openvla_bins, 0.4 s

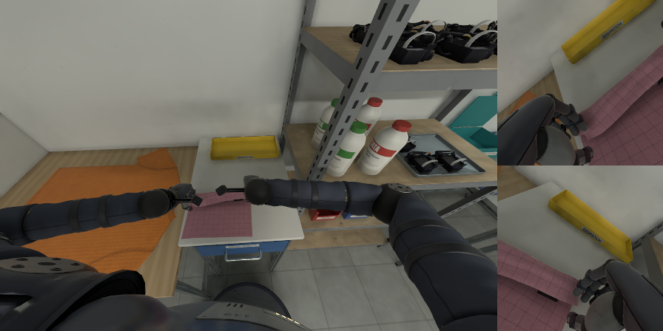R -2 119 658, -5 66 75, -3 -75 66, 22, tips 15 28 124, 21 66 126, 4 65 125, -13 66 123, -28 67 110. L -219 146 635, 5 66 75, 3 75 -66, 23, tips 15 -28 124, 21 -66 126, 4 -67 125, -13 -64 122, -29 -67 110. Base. Camera 633, 0 -66 -75

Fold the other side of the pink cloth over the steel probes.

127 166 106 127 136 138 84 128 128 128 128 128 128 128 130 128 128 127 127 128 129 128 127 159 112 128 128 128 84 128 128 128 128 128 128 128 128 128 128 125 129 129 126 128 128 128 128
